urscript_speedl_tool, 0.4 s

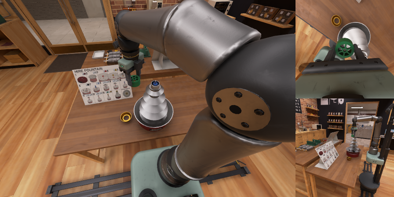R -67 320 383, 0 100 0, 59 0 81, 55. Base. Camera 710, 0 77 64, 100 0 0

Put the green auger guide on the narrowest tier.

speedl(in_tool([-0.141, 0.126, -0.096, 0.00, 0.00, 0.00]), a=5)
rq_move(150)
set_base([0.000, 0.000, 0.000])
